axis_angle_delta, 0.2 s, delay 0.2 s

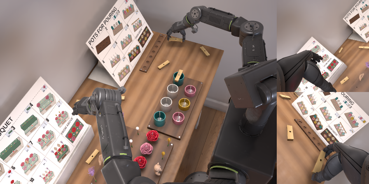R 483 -608 858, 0 -1 -100, 98 20 0, 61, tips 14 3 105, 20 81 105, 5 73 105, -8 33 49, -18 34 45. L 541 118 1132, 0 0 -100, -99 17 0, 81, tips 13 10 103, 18 -89 104, 3 -90 105, -11 -90 102, -24 -88 86. Base. Camera 148 532 1993, 27 -53 -81, -91 -41 -4

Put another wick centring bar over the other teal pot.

right position: -2.3 11.5 2.4; rotation: 0.03 0.01 1.00 18.9; gripper: 4.9; thumb: -0.1 0.1 0.0; index: 0.0 -0.5 0.1; middle: 0.0 0.2 0.0; ring: 0.0 0.1 0.1; little: 0.0 0.0 0.1
left position: 0.0 0.0 0.0
